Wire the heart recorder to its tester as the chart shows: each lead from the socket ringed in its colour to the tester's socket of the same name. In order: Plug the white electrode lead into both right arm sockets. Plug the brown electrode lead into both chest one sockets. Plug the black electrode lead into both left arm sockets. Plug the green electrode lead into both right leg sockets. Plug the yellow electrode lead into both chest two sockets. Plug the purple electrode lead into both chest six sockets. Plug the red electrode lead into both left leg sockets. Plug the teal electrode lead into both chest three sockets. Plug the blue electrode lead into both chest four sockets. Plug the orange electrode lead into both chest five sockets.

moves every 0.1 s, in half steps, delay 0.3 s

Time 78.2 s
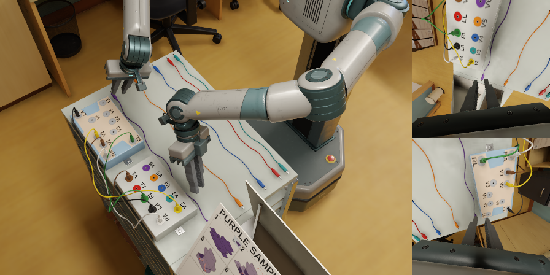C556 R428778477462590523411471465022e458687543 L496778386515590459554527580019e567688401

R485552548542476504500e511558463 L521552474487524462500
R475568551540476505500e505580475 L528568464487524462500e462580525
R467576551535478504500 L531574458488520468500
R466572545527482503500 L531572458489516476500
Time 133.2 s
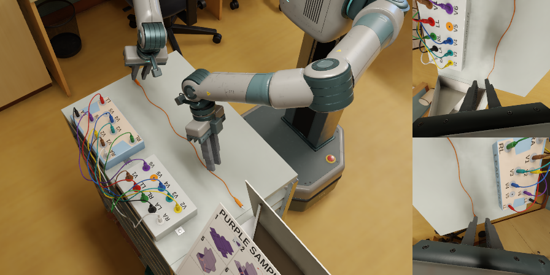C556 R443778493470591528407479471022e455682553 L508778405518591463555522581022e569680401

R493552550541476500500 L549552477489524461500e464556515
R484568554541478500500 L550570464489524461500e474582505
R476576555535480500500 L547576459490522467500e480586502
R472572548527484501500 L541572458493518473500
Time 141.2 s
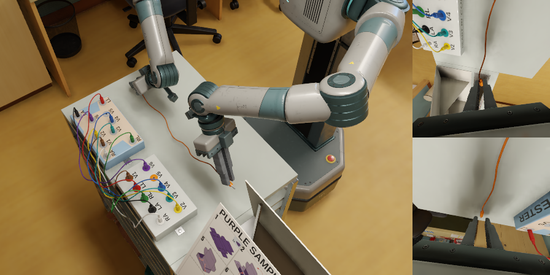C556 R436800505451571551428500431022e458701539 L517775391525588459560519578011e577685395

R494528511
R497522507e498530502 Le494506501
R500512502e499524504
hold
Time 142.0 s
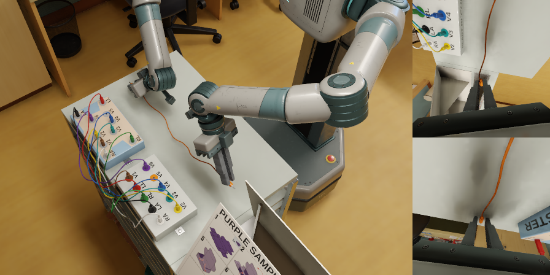C556 R433807508451571551428500430022e457708541 L517775391525588459560519577011e577685395

hold
hold
hold
R500474502494502499500 L500492502501498504500
R500442500489506498500 L498484500501496508500
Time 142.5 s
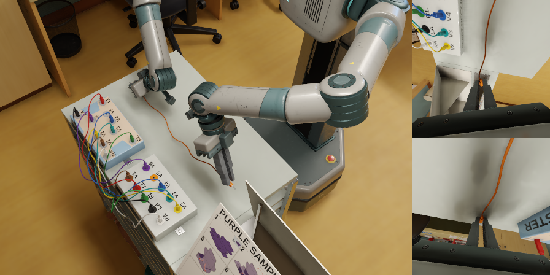C556 R433807508451570551428500430010e457708541 L517775391525588459560519578011e577685395

R498406490479514498500 L488472502505490515500
R499388482471520497500e486424545 L478464502506486521500
R497390472465524498500 L468462502507482527500
R494398469461526497500 L462462501508482529500
R493410465459528498500 L457462500508482531500
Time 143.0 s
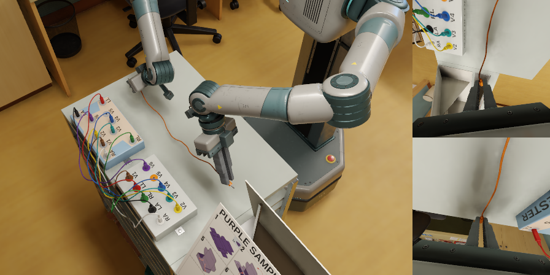C556 R433800507453574548426497432010e455702545 L516773391522589461558520579011e579684395

R493416465459528498500 L453460501508482531500
R495420464459528498500 L454460503508482531500e510488498
R493420465459526498500 L454460503508480531500e508490499
R493424465459526498500 L454462503508480531500
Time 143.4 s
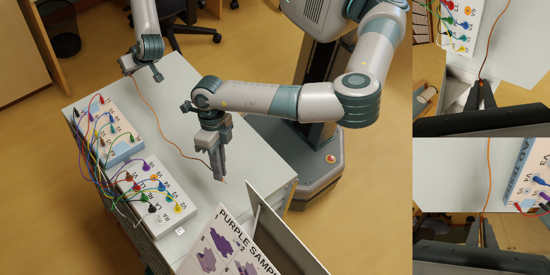C556 R432782502460584537417484446010e453690555 L510766391511594467545525586011e583683393

R489426465459526498500 L453464501508482531500
R487430466459528498500e497478539 L453464501508482531500
R484434466459528498500 L451466501508482531500
R479436465459526498500 L448466504508482531500
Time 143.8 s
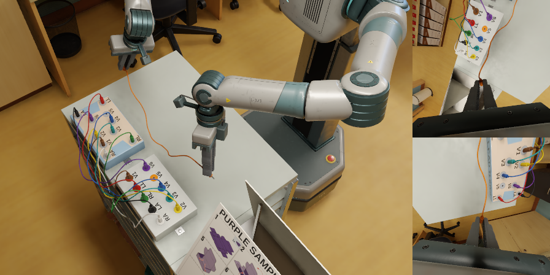C556 R431768495466592522410474466010e452684564 L502760391497596472530528591011e586681392

R475442466459526498500 L446468504508482531500
R469448467459526498500 L444470504510482531500
R463454466459528498500 L442472503510480531500
R455460466459528498500 L440472503508480531500
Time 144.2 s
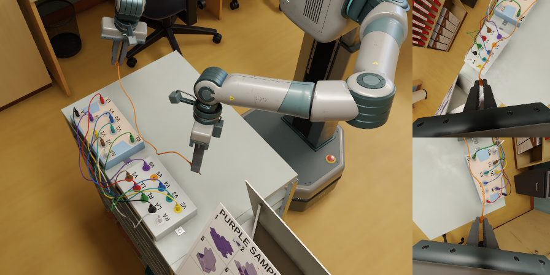C556 R428757489469595504405470488010e451680571 L493754391483595475515527595011e588681391

R449468467459526500500 L436474504508482531500
R443478466459526500500e495522525 L432478507508482531500e481510506
R441488468457526500500e493528526 L432484509508482531500
R447500469457526498500e492534524 L436494514508482531500
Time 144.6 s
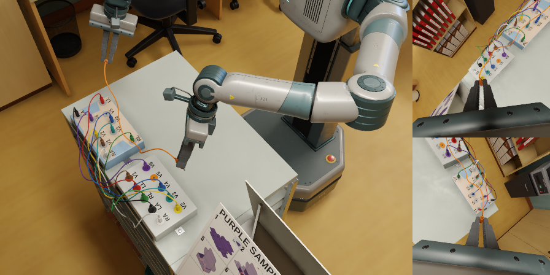C556 R421749483470594486405472511010e450681578 L483750391469592478499523597011e588682391

R458512471457526498500 L443506521508482531500
R477532474459528498500 L453526531508482531500
R498548476459528500500 L465544541508480531500
R527574483461526499500 L484572554508482531500
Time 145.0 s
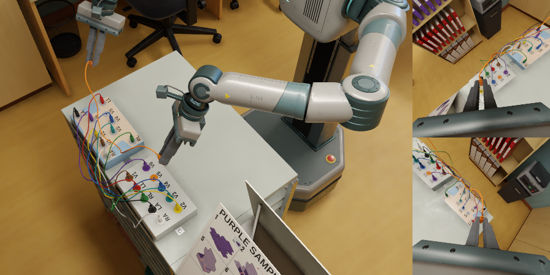C556 R411747477467589468408478532010e449685583 L471747392455587478484517597011e585684392

R550594486461522499500 L498592564508484529500
R559610489465520498500 L504610562507486525500
R552616486471516497500e500598508 L500616553506488521500e486598501
R525620481481512497500e502588487 L489620529505492513500e477594508
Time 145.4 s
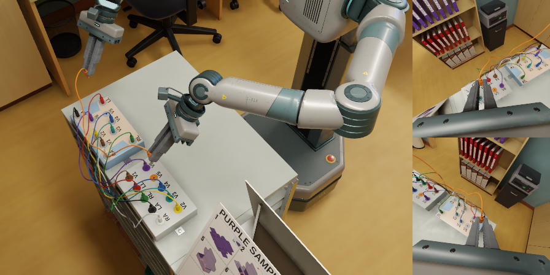C556 R409754473462580454415488551010e448694588 L464754399443579476471508595011e584691391

R500616480490506500500e503576475 L481616506501496508500e474580513
R491592485e503560475 L484592493
R493562493e503540483 L493564493
R500532498 L500534498
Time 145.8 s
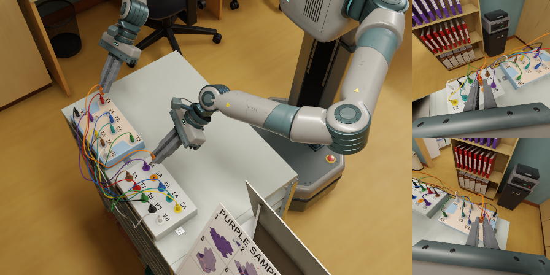C556 R417774471457572445421499561010e448710591 L464774407436572474463501593011e583707391

R504518501 L504518501
R504510501 L504510501
hold
hold
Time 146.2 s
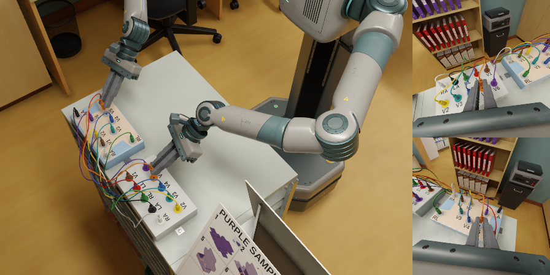C556 R415787468456571444421500562010e448718589 L461787406435571474463500593011e581716392

hold
R502498502
hold
hold
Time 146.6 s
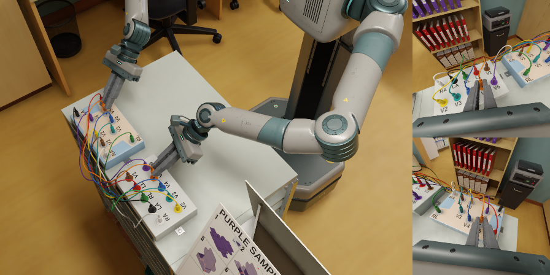C556 R416789468456571444421500562010e448719588 L461789406435571474463500593011e581717392

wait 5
R504502499 L502502502
R504506499 L502508502
R504510499 L500512502
R504512501 L500514502
R502514502 L502514502
R502514502 L504514501
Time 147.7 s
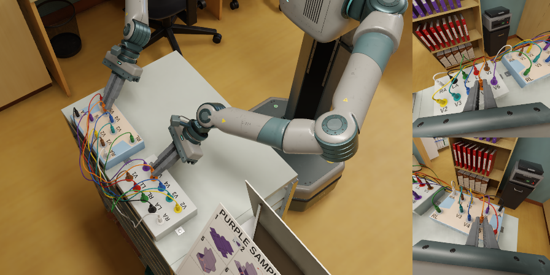C556 R416790468456571444421500562010e448719588 L461789407435571474463500593011e581717392

R502510502 L504510501
hold
hold
hold
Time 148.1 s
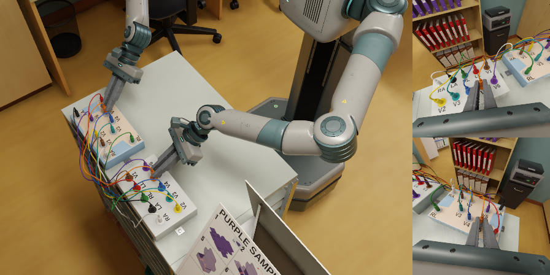C556 R416792468456570444421500562010e449721588 L461791407434571473463500593011e581719393

R502516500 L502516502
R504526499 L502528502
R504536501 L502536502
R504536501 L502538502
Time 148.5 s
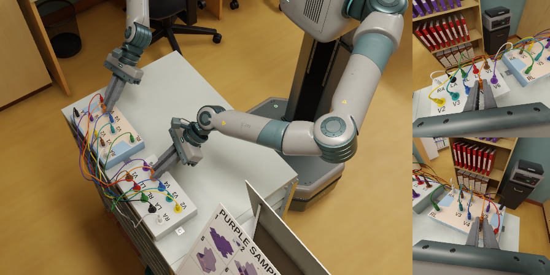C556 R416792468456570444421500562010e449722588 L461792407434570473463500593011e581720393

R504536501 L502538502
hold
hold
L502524502
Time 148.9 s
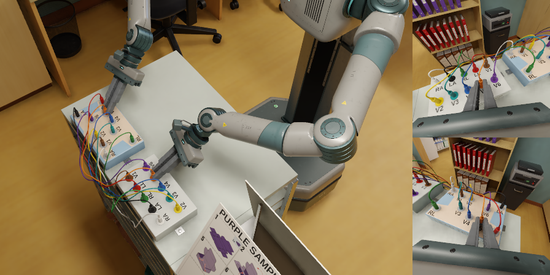C556 R416795468455569443421499562011e449724588 L461795407433569473463500593011e581722393

R504516499 L502516502e489494504
R504506499 L502506502e492486501
R504500499 L502500502e490484502
R504496501 L502496502
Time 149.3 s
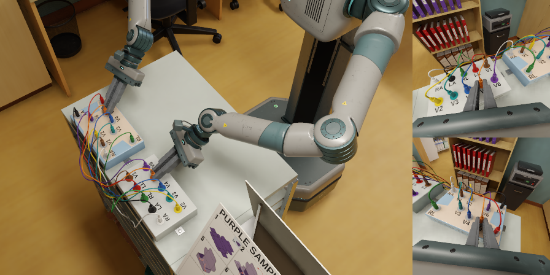C556 R416795468455568443421500562010e449725588 L461795407433569473463500593011e581723393

hold
R504496501
hold
hold
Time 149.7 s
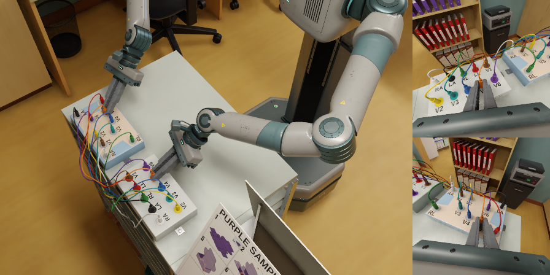C556 R416795468456570444421500562010e449723588 L461795406434571473463500593011e580721393

hold
L504494501
L505494503
hold
hold
L504496501
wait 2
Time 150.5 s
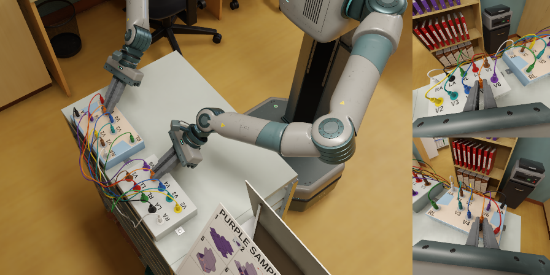C556 R416795468456571444421500562010e449723588 L461795406435571474463500593011e580720393

hold
R504496501500500500512 L504496501500500500511
hold
R503496504 L504496501
R508484511 L513484506
R519464523 L529464513
R532438539 L549436521
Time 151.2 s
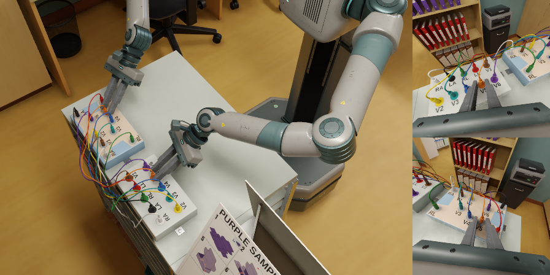C556 R416794468456571444421500562022e449723588 L461794407435571474463500593022e581720393

R543420553 L564418527e541456478
R548408560 L573410529e545444477
R550406560 L573406531
R548408558e504446554 L571408529
